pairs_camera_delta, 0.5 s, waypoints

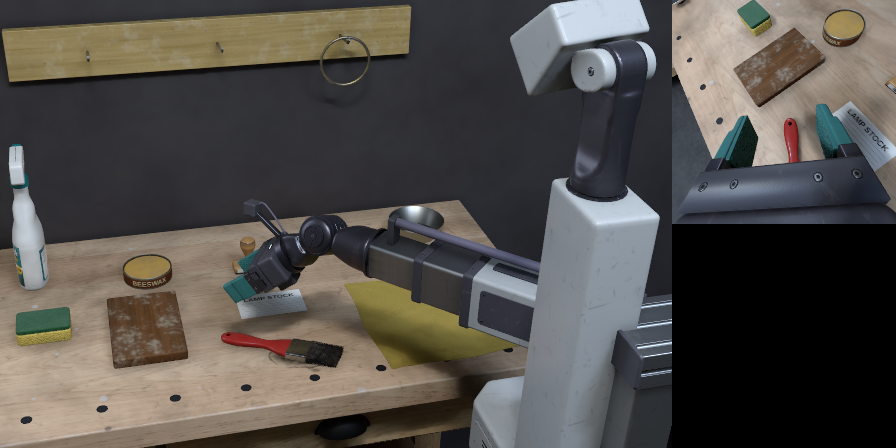R -163 96 1725, -79 42 45, 23 -47 85, 70. Base. Camera 1075, 2 -87 -49

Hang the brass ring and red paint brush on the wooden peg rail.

position x=-3 y=+74 z=+42 rotation rx=+0.2 ry=+0.0 rz=+0.5 | base forward=+0 left=+0 turn_left=+0.0
